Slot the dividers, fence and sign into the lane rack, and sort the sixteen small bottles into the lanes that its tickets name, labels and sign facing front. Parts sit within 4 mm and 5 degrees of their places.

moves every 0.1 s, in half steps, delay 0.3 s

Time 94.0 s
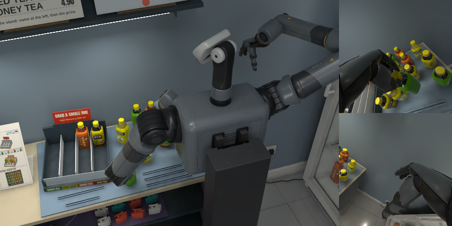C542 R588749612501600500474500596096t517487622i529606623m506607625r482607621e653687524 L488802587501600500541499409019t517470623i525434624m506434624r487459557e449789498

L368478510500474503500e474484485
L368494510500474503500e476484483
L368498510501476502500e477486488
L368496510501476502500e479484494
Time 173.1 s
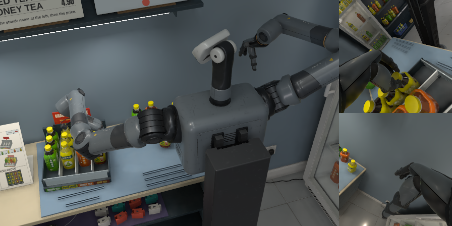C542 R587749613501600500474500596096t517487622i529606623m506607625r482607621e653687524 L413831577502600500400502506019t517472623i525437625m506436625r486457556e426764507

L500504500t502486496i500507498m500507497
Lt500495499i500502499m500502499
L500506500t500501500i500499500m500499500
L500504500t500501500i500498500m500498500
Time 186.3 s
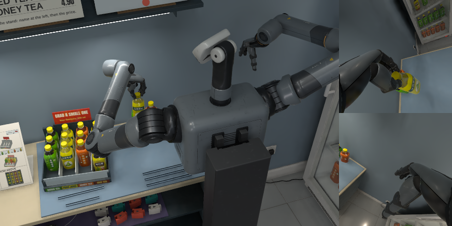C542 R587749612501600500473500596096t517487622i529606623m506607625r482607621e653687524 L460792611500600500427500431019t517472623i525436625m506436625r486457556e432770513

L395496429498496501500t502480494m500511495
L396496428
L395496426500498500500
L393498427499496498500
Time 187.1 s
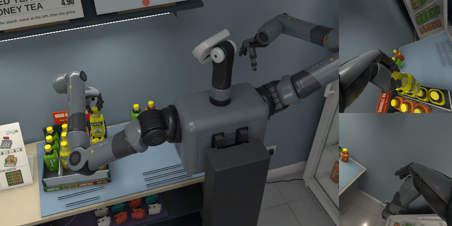C542 R587749612501600500474500596096t517487622i529606623m506607625r482607621e653687524 L412787578501600500431501428019t516472623i525436624m506437625r486457556e423763484

L416498442
L432510452498498501500
L449528464
L467552476
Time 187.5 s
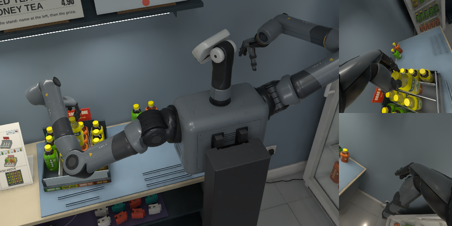C542 R587749612501600500474500596096t517487622i529606623m506607625r482607621e653687524 L392787565501600500431501427019t516472623i525436624m506437625r486457556e422760480

L480574485
L492582494
L499578498
L502556499
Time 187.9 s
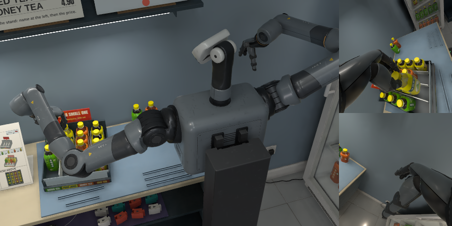C542 R587748612501600500474500596096t517487622i529606623m506607625r482607621e653687524 L381794557501600500432500427019t516472623i525436624m506437625r486457556e421759480

L502534499
hold
L502500499
hold
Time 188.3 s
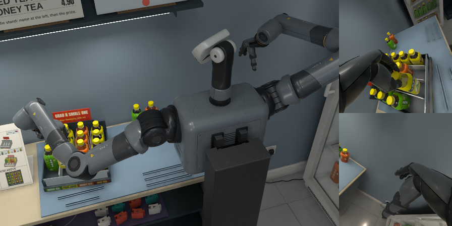C542 R587749612501600500474500596096t517487622i529606623m506607625r482607621e653687524 L379811556500600500432500427019t516472623i525436624m506437625r486457556e424764481

hold
hold
hold
L500514500502496499500
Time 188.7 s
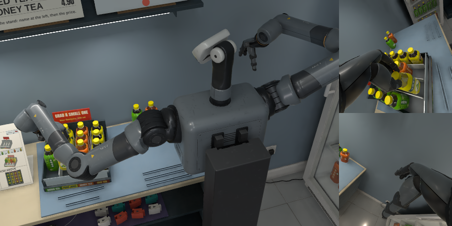C542 R587749612501600500474500596096t517487622i529606623m506607625r482607621e653687524 L379813555500600500432500427019t516472623i525436624m506437625r486457556e424764481

L500532500503492497500
L501548502502494499500
L500552503
L499550506
L501542507
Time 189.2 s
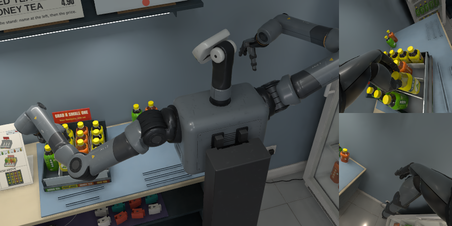C542 R587749612501600500474500596096t517487622i529606623m506607625r482607621e653687524 L379817555501600501435501424019t516472623i525436624m506437625r486457556e425766482

L502532506
L501522502
hold
L502502499
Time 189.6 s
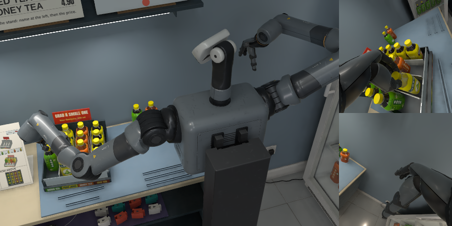C542 R587749612501600500474500596096t517487622i529606623m506607625r482607621e653687524 L379827556501600501435501424019t516472623i525436624m506437625r486457556e426768485

Lt503479494i499509497
hold
L500504500t503484496i499507498m500508497
Lt501495499i500502500m500503499
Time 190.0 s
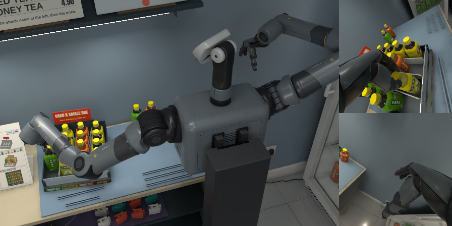C542 R587749612501600500474500596096t517487622i529606623m506607625r482607621e653687524 L379830557501600501435501424019t516472623i525436624m506437625r486457556e427769486

L500506500t500501500i500499500m500499500
L500506500t500501500i500499500m500499500
L500502500t500501500i500498500m500498500
L500490500t500502500i500498500m500498500
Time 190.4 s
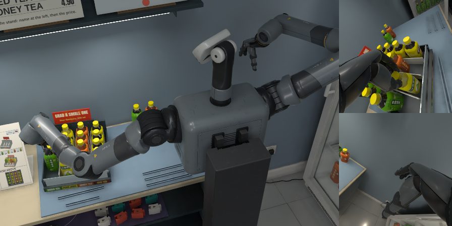C542 R587749612501600500474500596096t517487622i529606623m506607625r482607621e653687524 L379830557501600501435501424020t517473623i525436625m506436625r486457556e427769486

L501474502500498500500t500505500i501494500m500493500r500501502
L508458506500494500500t500508500i501492500m500491500r500501505
L518454516500490500500t500506500i501493500r500502506
L539468541500476500500t500503500r500502506
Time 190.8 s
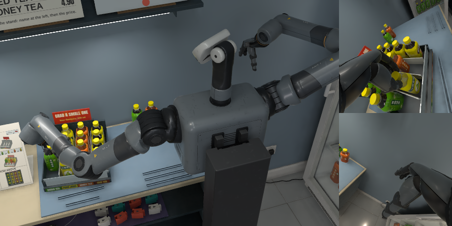C542 R587749612501600500474500596096t517487622i529606623m506607625r482607621e653687524 L379830557501600501435501424024t517475624i525434625m506434625r486457556e427769486

L560488567500462500500r500501505
L576500585500452500500r500500504
L583502595500446500500
L589504598500444500500
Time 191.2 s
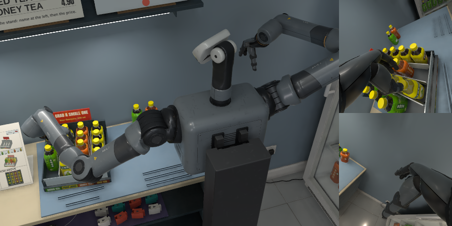C542 R587748612501600500474500596096t517487622i529606623m506607625r482607621e653687524 L385822563500600500446501416040t517482623i526426625m506425625r487460564e429772481

L590506597501444502500
L589508598501444502500
L588510601501444502500e559552563
L588514601501444502500
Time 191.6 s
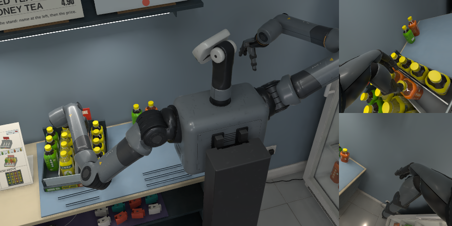C542 R587749612501600500474500596096t517487622i529606623m506607625r482607621e653687524 L403823583501600499483499401040t517482623i526425625m506425625r487460567e436780483

L590516600501442502500
L590514600501442502500
L590514600501444502500
L589514598500444503500
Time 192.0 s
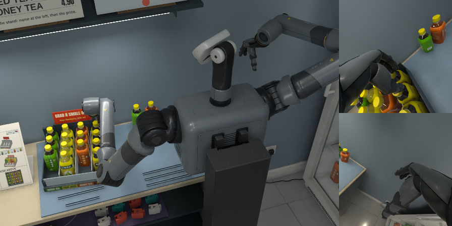C542 R587749612501600500474500596096t517487622i529606623m506607625r482607621e653687524 L419825602501600499519499402040t517482623i526425625m506425625r487460567e446788494

L590514597498444501500e563476611
L588510594498448501500e538456609
L574508584500456503500e523442603
L551504559501468502500e515450575
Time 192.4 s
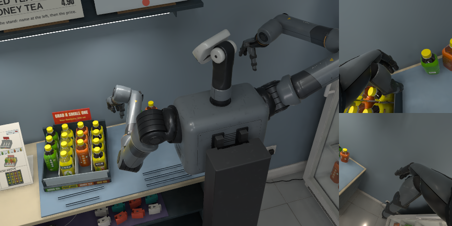C542 R587749612501600500474500596096t517487622i529606623m506607625r482607621e653687524 L441828626501600499562499422040t517482624i526425625m506425625r487460567e465789521

L531500534501480502500e511464548
L513500513500490500500e503482523
hold
hold
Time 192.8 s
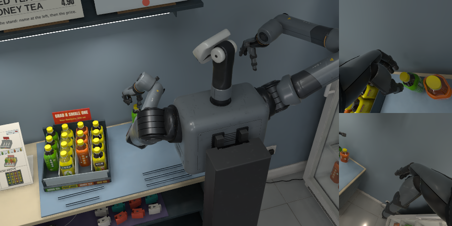C542 R588749613501600500474500596096t517487622i529606623m506607625r482607621e653687524 L454830641500600499581499442040t517482624i526425625m506425625r487460567e469780536

hold
hold
hold
L500518503t500494500i499505500m500506500e497496500
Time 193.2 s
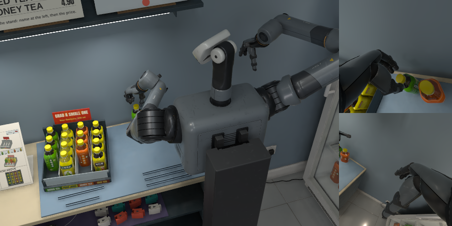C542 R587748612501600500474500596096t517487622i529606623m506607625r482607621e653687524 L456830642500600498584499445040t517482624i526425625m506425625r487460567e469778539

L500536503502500499500t500489500i499511500m500512500e493494504
L498532501t500488500i499512500m500512500e494496502
L499520498t500497499i500502499m500502499
Lt501490497i500503498m500503497r500500498
